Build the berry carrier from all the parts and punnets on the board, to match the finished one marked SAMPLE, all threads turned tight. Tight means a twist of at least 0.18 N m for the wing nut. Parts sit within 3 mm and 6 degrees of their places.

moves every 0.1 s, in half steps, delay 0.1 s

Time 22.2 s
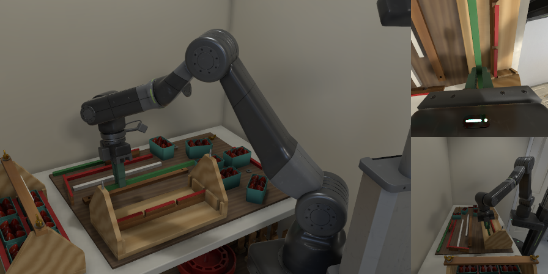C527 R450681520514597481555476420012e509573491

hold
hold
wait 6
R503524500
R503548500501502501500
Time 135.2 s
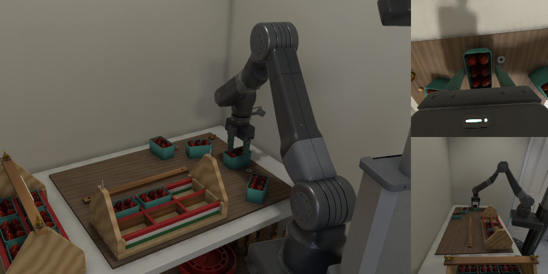C527 R542699605500600500556500417072e551576538

hold
hold
R500500497
hold
R500500497500500500495
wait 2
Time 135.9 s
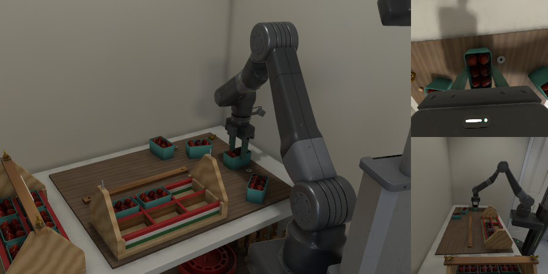C527 R542698605500600500556500417054e551576538

R500474497
R497446494
R487424480
R474414462
R462416446
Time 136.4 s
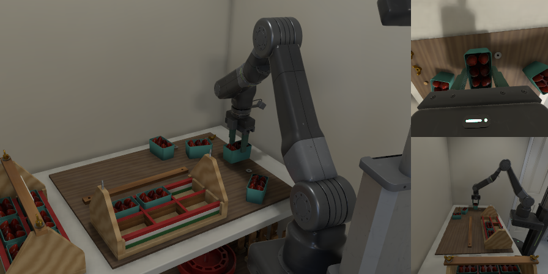C527 R540689603500600500556500417054e552570533

R454424434
R450434427
R447440424
R444446421
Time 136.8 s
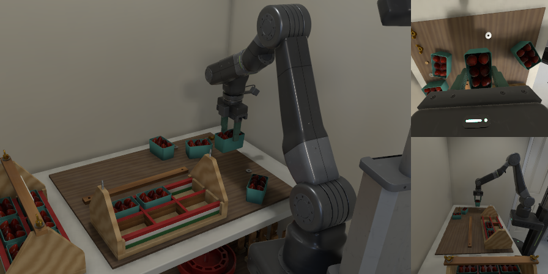C527 R531672589500600501556500417054e552560516

R443448419
R442452418
R440456416
R439460415
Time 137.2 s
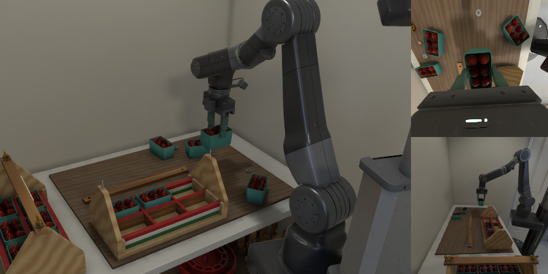C527 R518661572500600501556500417054e552553501

R441464414
R439470412
R439478415
R448494428
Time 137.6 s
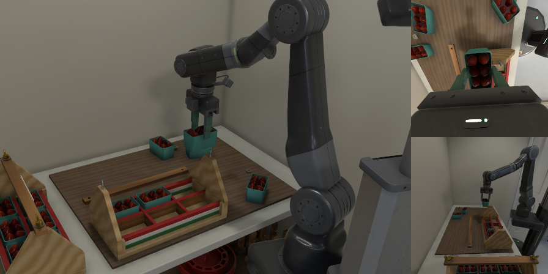C527 R504653553500600501556500417054e554549489

R462512446
R479540471
R493564490
R501586499
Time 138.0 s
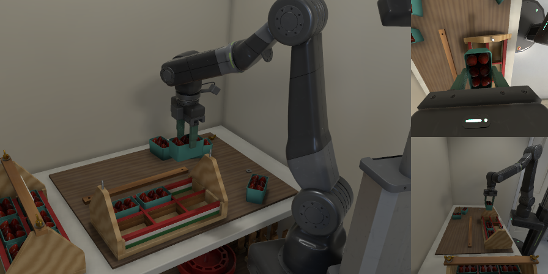C527 R495656541500600501556500417054e551549485

R501596501
R503582500
R503556500
R503526500
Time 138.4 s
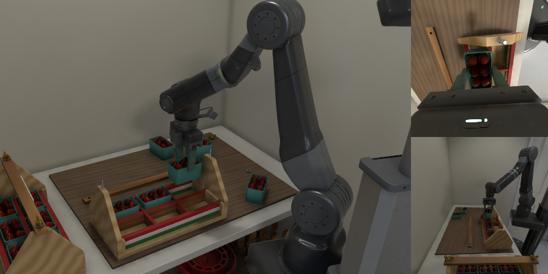C527 R495676541500600500556500417054e541554491

hold
hold
hold
R501498499
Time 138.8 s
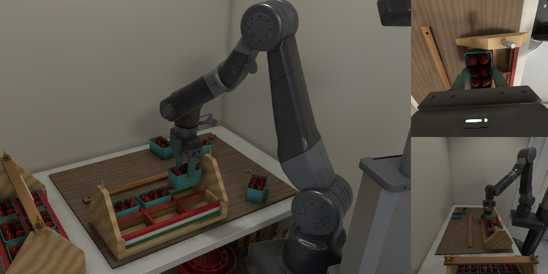C527 R495680541500600500556500417054e539555493

hold
R501510499
R501530499
R501544499
R501550499
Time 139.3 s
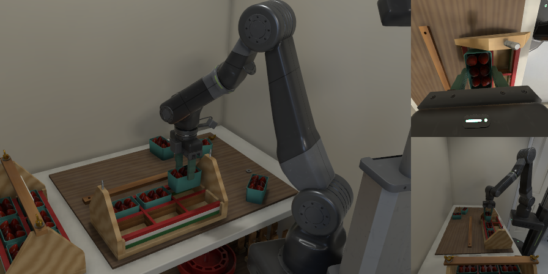C527 R495683541500600500556500417054e537556494

R503544500
R503534500
R501520499500500500510
R501506499500500500509
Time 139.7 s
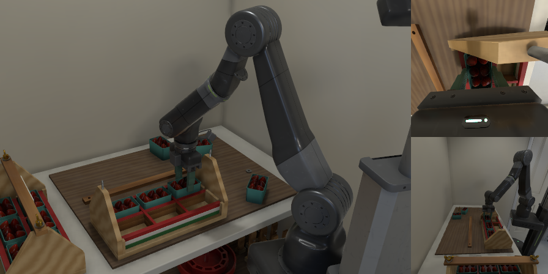C527 R495693541500600500556500417054e531560498

hold
hold
hold
hold
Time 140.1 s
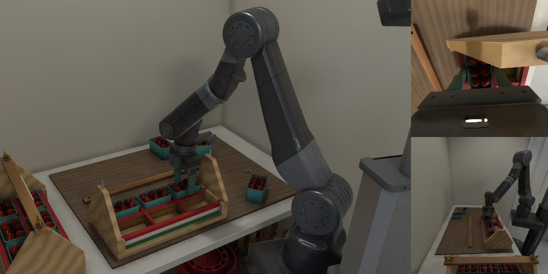C527 R495694541500600500556500417063e530561498

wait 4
R503500500
hold
hold
hold
R503474500
R503446500
R504424504500504500500
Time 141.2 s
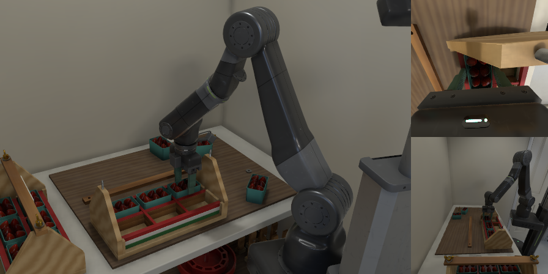C527 R495692541501600500556500417063e532560498

R505416514500506500509
R508422541500508500500
R512438567500508500500
R514460587500510500500
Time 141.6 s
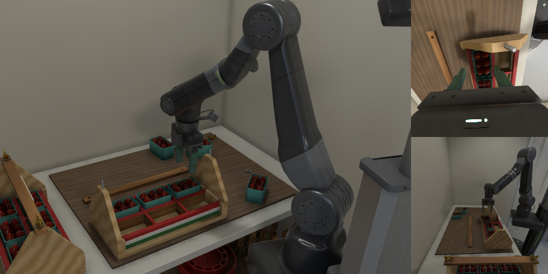C527 R496675545500600500553500415072e541555494

R516478599500510500500
R516490604500510500500
R517498606500510500500
R519506604501510499500
